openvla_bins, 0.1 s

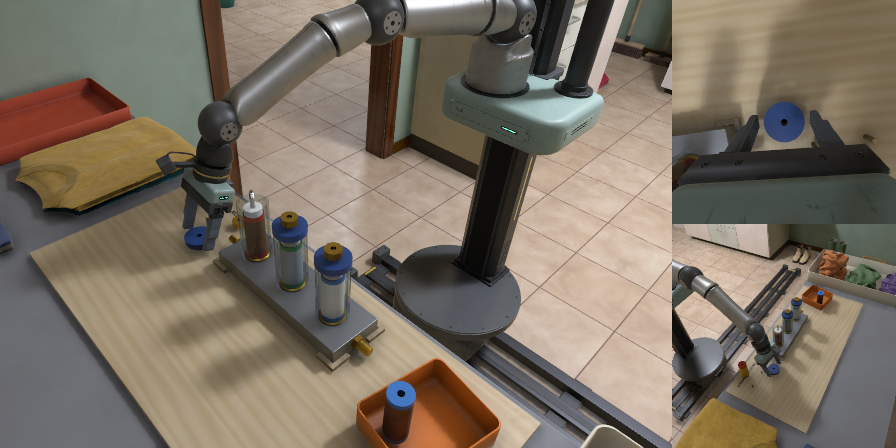R -265 18 1015, -28 86 42, -63 -49 60, 72. Base. Camera 688, 1 -78 -63

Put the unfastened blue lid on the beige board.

128 128 128 128 128 128 166 128 128 128
